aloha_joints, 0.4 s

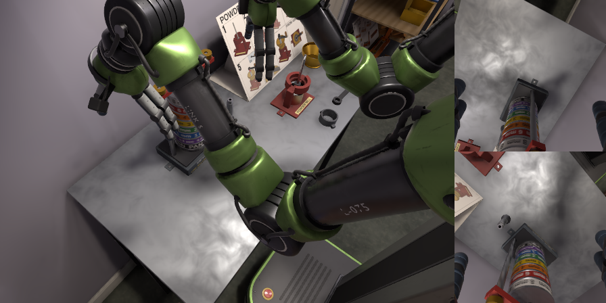R joints -31 15 123 -42 -116 -136, 472 -67 345, 0 0 -100, -76 64 0, 126, tips 0 -75 146, 12 74 147, -12 74 146. L joints -1 14 125 -13 -100 -166, 532 242 345, 0 0 -100, 94 34 0, 126, tips 0 75 146, 12 -74 147, -12 -75 147. Torso joints 800. Base. Camera 170 432 785, 34 -45 -82, -78 -62 2
[-0.009, 0.242, 2.177, -0.229, -1.742, -2.903, 1.00, 0.000, 0.075, 0.146, 0.012, -0.074, 0.147, -0.012, -0.075, 0.147, -0.537, 0.262, 2.151, -0.740, -2.016, -2.371, 1.00, 0.000, -0.075, 0.146, 0.012, 0.074, 0.147, -0.012, 0.074, 0.146, 0.800, 0.000, 0.000, 0.000]

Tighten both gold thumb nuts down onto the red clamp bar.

done
